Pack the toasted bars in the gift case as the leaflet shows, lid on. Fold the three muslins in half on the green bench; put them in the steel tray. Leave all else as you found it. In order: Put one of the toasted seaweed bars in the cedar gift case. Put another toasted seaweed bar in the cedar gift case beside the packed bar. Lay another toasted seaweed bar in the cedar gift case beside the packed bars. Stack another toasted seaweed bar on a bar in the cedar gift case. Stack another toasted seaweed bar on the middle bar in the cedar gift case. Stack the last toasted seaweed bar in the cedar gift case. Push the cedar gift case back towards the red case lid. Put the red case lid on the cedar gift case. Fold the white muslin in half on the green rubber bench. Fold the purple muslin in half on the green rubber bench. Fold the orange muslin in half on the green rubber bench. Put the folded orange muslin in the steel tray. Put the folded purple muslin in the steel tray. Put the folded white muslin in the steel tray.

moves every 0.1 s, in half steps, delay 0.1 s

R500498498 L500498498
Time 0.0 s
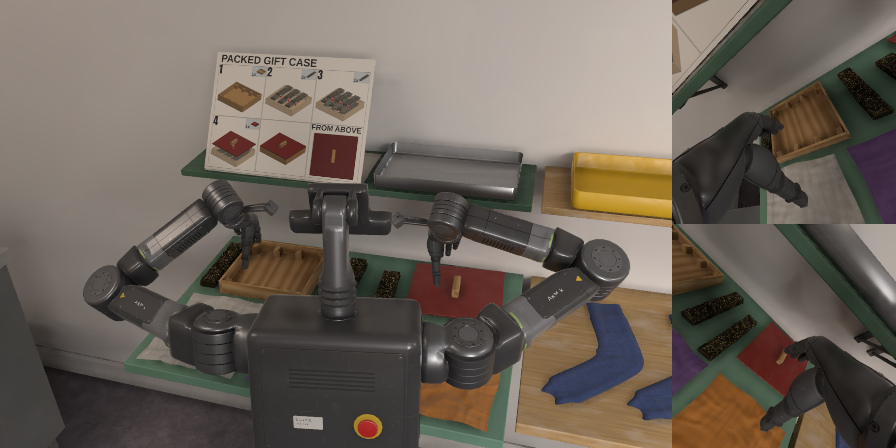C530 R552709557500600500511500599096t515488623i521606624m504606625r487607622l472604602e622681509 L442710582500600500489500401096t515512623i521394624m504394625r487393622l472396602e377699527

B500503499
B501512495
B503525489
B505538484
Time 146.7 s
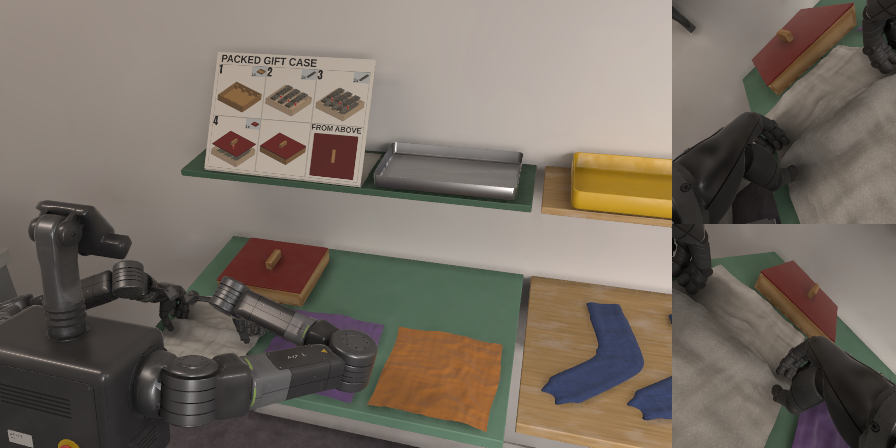C530 R439754556500600501519499598017t516529623i521560625m504563625r488559622l473561610e502717489 L391754571500600501461501408035t515478624i521428625m504428625r488429622l473426609e306730549

Rt500499501i500499500m500498500r500497500l500497500
hold
Rm500498500r500498500l500498500
R498500498i500499500r500498500l500498500 L498500498
R498502498 L498502498t500499500
R498506498m500499500r500498500l500498500 L498506498
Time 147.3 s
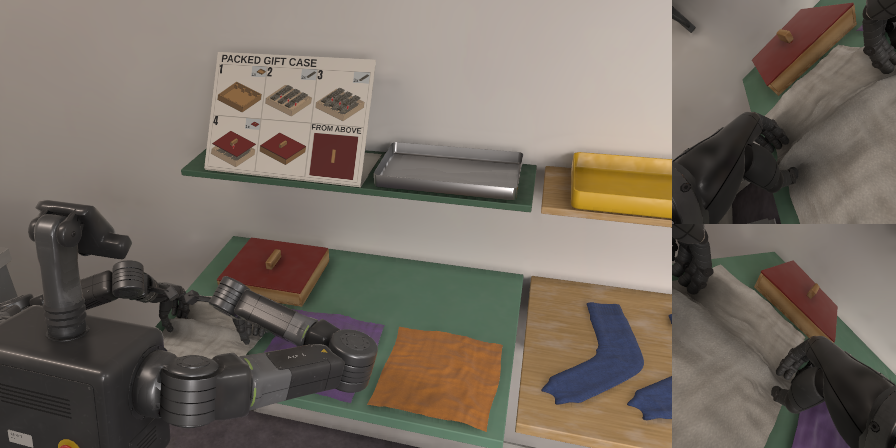C530 R439754556500600501519499598017t515528624i521558625m504560625r488555622l472557610e502717489 L391754571501600501461501408038t515480624i521427625m504427625r488427622l473425609e305730549

Ri500499500
hold
L500504500
Rm500499500 Li500500501
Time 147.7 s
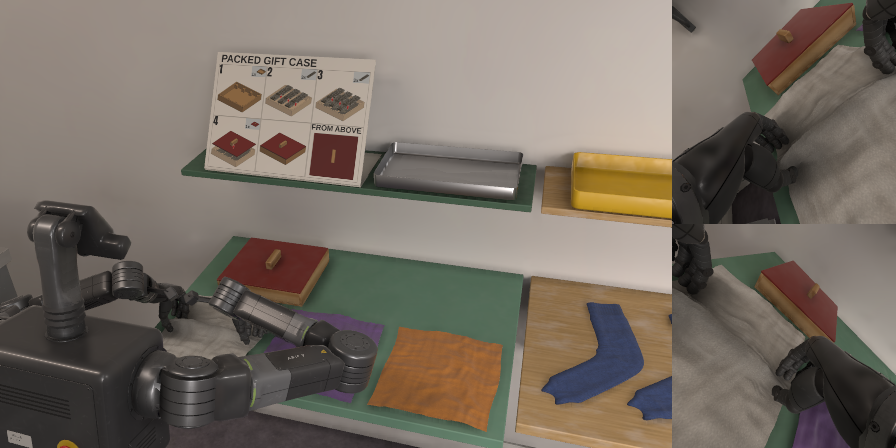C530 R439754556500600501519499598015t515529624i521557625m504559625r488553622l472555610e502717489 L391754571501600501461501408037t515479624i521427625m504427625r488427622l473425609e305731549

hold
Rr500499500l500499500
hold
Lt501500501
Ri500499500
Rt500500501i500500501r500501500l500501500 Lt500495500i500506499m500505500r500505500l500505500
R500504498t500501501i500502501m500502501r499505500l500505500 Lt500494500i500506500m500510501
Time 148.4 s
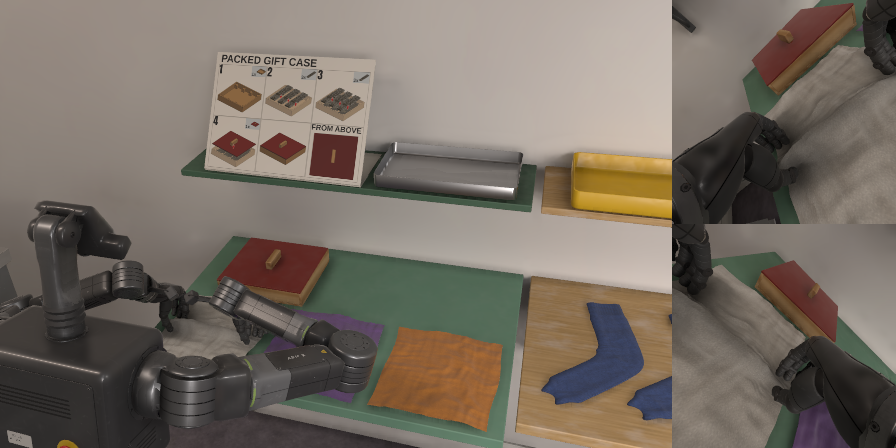C530 R439754556500600501519499598014t515528624i521557625m504558625r488552622l472554610e501717489 L391754571501600501461501408037t515479625i521427626m504427625r488427622l473425609e306731549

R500502498t500502500i500505500m500504500r500509500l500506499 Li500506500r500505500l500505500
Rt500502500i500506500m500504500r500509500l500508500 L500502500t500494500i500504500m500505500r500505500l500505500
Rt500502500l500507500 Lt500492499i500504499m500503499r500505500l500505500
Ri500502500r500503500 Lt501494499r500508500l500507500
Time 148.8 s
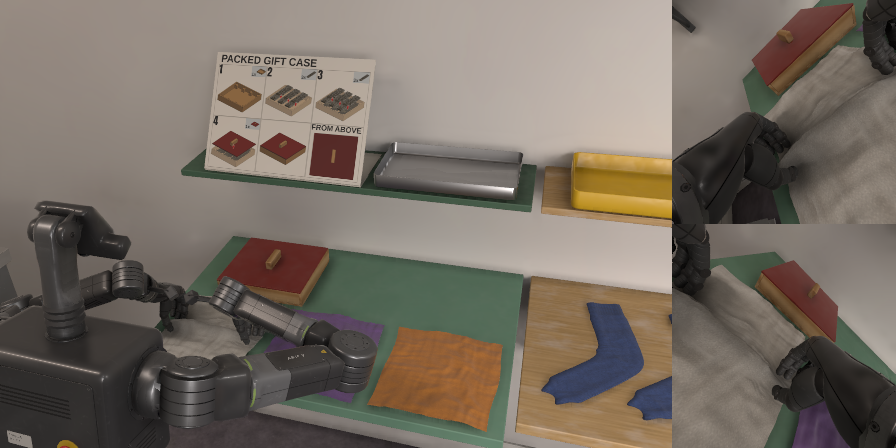C530 R439754556500600501519499598017t515529624i521561625m504561625r488560622l472560609e502717489 L391754571500600500461501408028t515478625i521434626m504435626r488433622l473431609e306730549

Rt500503500 Lt501489497i500504499m500503499r500507500l500507500
Lt501486497i500505499m500503499
R500502500t501503500
Rt501504499 Lr500501500
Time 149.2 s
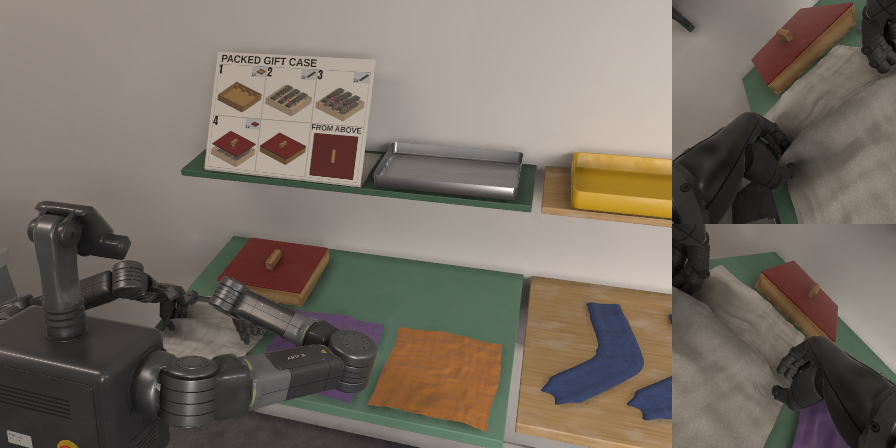C530 R439754556500600501519499598018t515529625i521562625m504562625r488563622l472565609e502717489 L391754571500600500461500408017t515470623i521439624m504438625r488441622l472439609e306731549

L498500498t501496499i500502500m500503500r500502500l500501500
Rt501505499 Lt500497499i500502500l500502500
Lr500502500
Lm500503500r500502500l500502500
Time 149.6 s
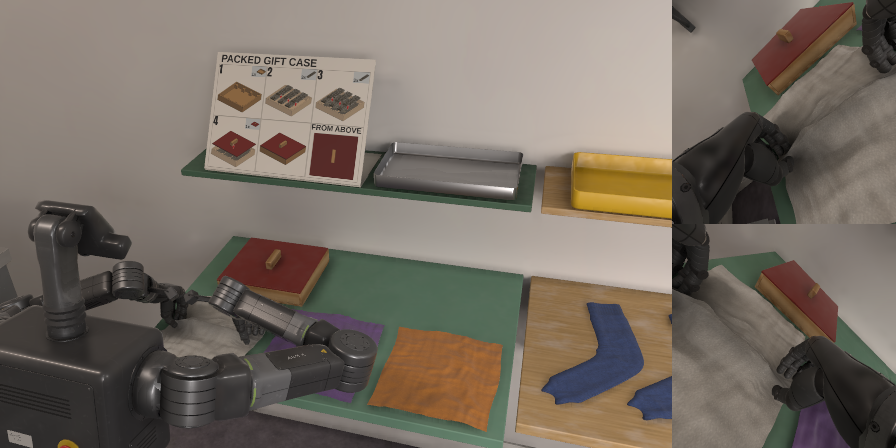C530 R439754556500600501519499598018t515530625i521562625m504562625r488563622l472565609e501717489 L391754571501600501461501408007t516463622i521442624m504440625r488443622l472441609e305731549

Rt501505499 Lt500501501m500502500
Rt501503499i500498500m500498500r500496500l500497500 Ll500501500
Rt500502499i500495500m500496500r500494500l500494500 Lt500498500i500502500m500502500r500501500l500501500
Rt500501500 L500502498t500496499m500503499r500501500l500502500
Ri500495500m500496500r500494500l501494500 Li500503500r500502500
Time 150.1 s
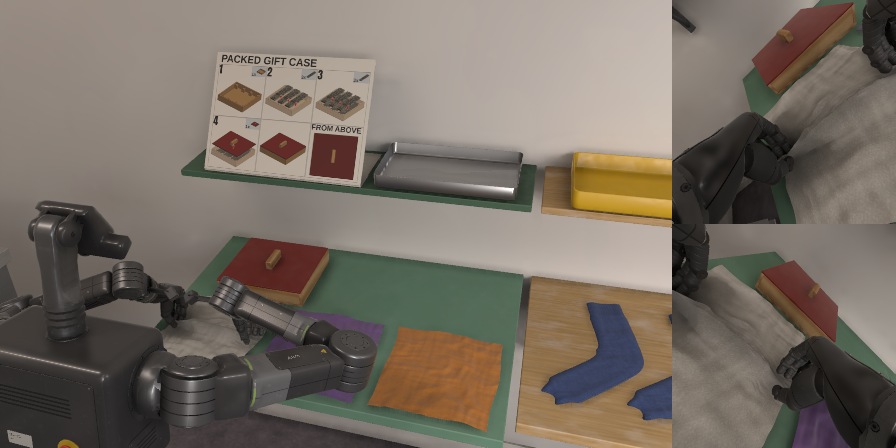C530 R439754556500600501519499598016t515530624i521561625m504561625r488560622l472562609e501717489 L391754571501600501461501408005t516463622i521443624m504441625r488445622l472443609e305731549

Rt500501500i500495500m500496500r500494500l501494500 Lt500497499m500503499
Ri500495500m500496500r500494500l500494500 L498504498l500501500
Ri500495500m500496500r500494499l500494500 Lt500497499i500503499m500502500r500501500
Ri500495500m500495500r500494499l500494500 L498502498l500501500
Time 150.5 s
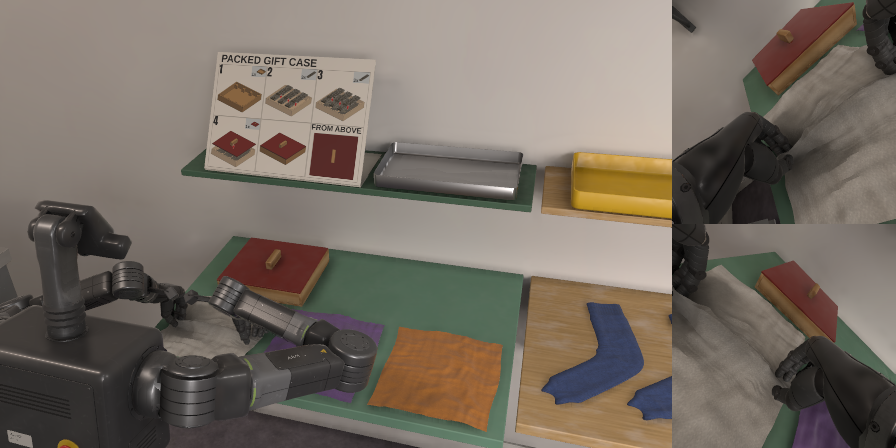C530 R439754556500600501519499598011t514529625i521555626m504556625r488553622l472555609e501717489 L391754571501600501461501408001t516461622i521444625m504444624r488447622l472444609e305731549

Ri500494499 Lr500501500
Rm500495500r500498500 Lt500496499
Ri500496499m500495500 L500504498m500502500
Rt500504500i499500500m500499500 Li500504499r500501500l500501500
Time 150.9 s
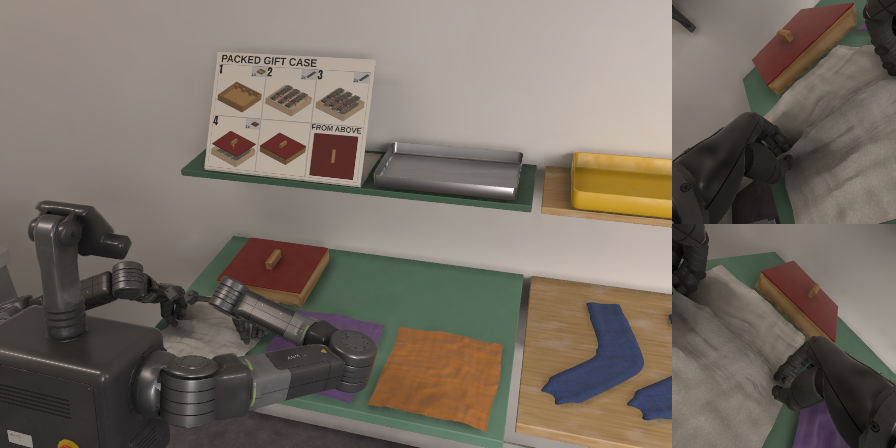C530 R439754556500600501519499598006t515529625i521548625m504551625r488547621l472549610e501717489 L391754571501600501461501408001t516460622i521444624m504445624r488447622l472445609e305731549

R500504498t501509498i500498499m500500499
R500504498t501514497i500496498m500498498 L498502498
Rt502515496i500495498
hold
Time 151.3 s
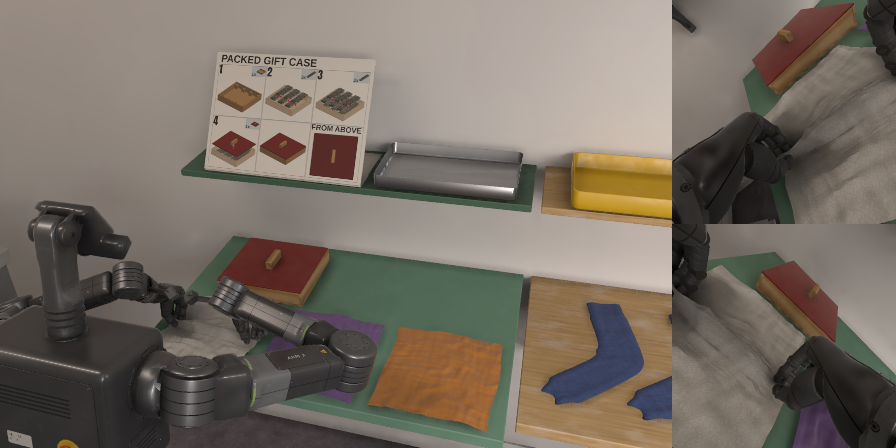C530 R439754556500600501519499598000t515533624i521545624m504550625r488547621l472549609e502717489 L391754571501600501461501408001t516461622i521445625m504445625r488448622l472446609e305731549

hold
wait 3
R502500500t501506498i499500500m500501500r499504501l499503501 L500502498t500499500i500501500m500499500r499497500l500498501
Rt500492501i502517504m500516503r499513502l496515503 L500500498t499512503i500488502m500486502r499489501l498487503
R502498502498500500500t500476501i501533503m500531502r498530502l499528502 L500498498498500502500t499527502i500474501m500476501r499471501l500477502
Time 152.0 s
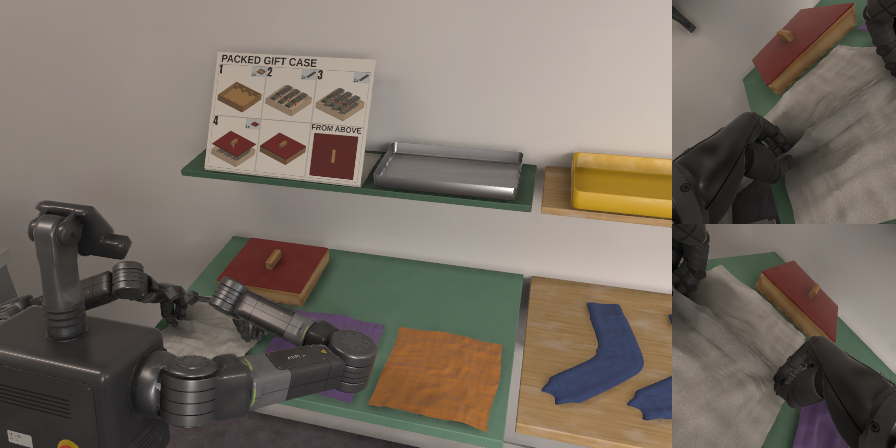C530 R439754556500600501519499598000t515536623i521547624m504550625r487549622l472550610e502717489 L391754571501600501461501408001t516461622i521445625m504445625r487447622l472445610e305731549

R502496502t500471501i500534501m500533501r500535500l502533499 L502496500t499531501i500473501m500472501r500468500l501470499
R501496504498500502500t500477500i499531499m500528499r501526498l503525497 L502496502496500501500t500528499i500471499m501475499r501477499l502480498
R501496504498502502500i498526496m500520497r502513498l502514497 L501496504t500514499i500479498m501481498r501489498l502488498
R499494504t500496500i499517496r501505499l501507498 L502494502t500504500i500487498m501486498l501495499
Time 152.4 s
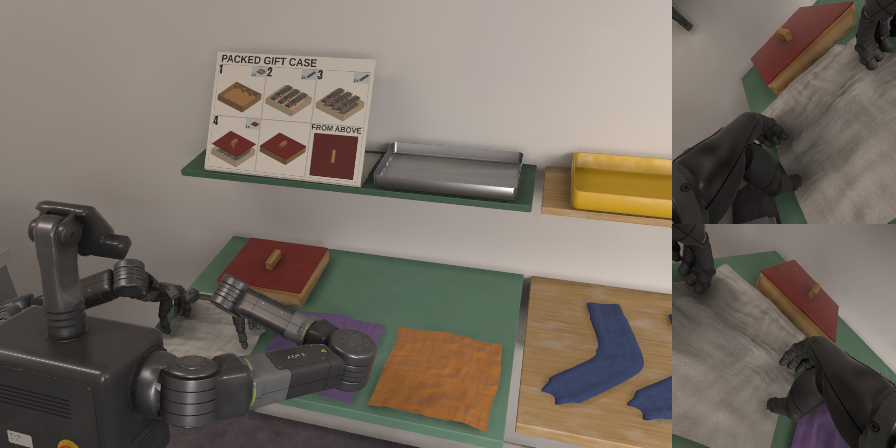C530 R440753556500600500519500598060t515509625i521583626m504585626r487584622l472585610e501717490 L391754571500600499461499408063t515493624i521414625m504415625r487415622l472415610e306730549

R498492502498500500500t500499500i500504499m500501500 L502492500498500502500i500501500m500497500l500496499
R498492500498500500500i501495501m500495501 Lt500498500i500506501m499504501
R500494500498500500500i501493502 L500494500m499506501
Lt500499500i500503501
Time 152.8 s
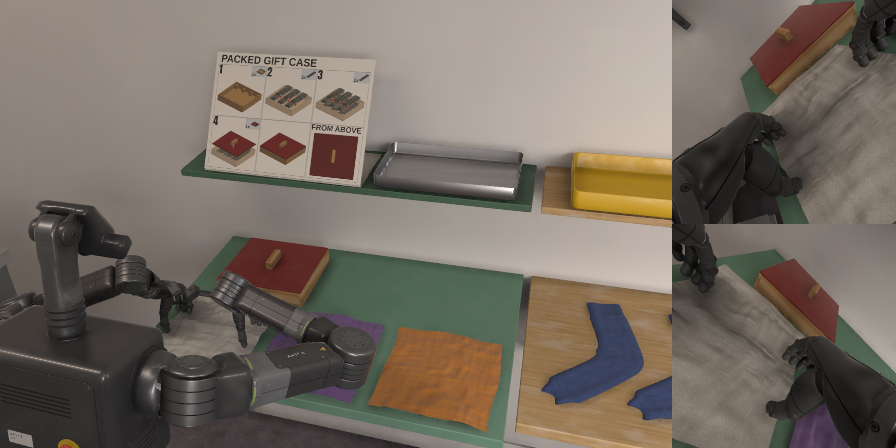C530 R440753557500600498520502598068t515506624i521590624m504589625r487587622l473589609e501716491 L392753572499600497461497408069t515494624i521411625m504410625r488413621l472411609e307730550

hold
Lm500501500
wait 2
R502498502 L502498500
R503498506 L504498502
R505498511 L507498507500502498500
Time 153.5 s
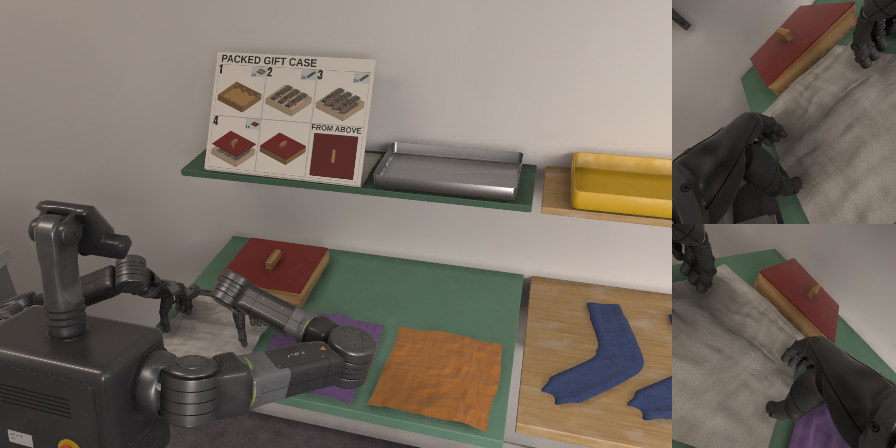C530 R440752557500600498520502598066t515506624i521587625m504587625r487587622l473589609e501716491 L392753572499600497461497408066t515493624i521413626m504413625r488413621l472410609e307730550

R504498513 L507498509
R506498513 L507498509
R507500511 L507500507
R503502504 L504502502
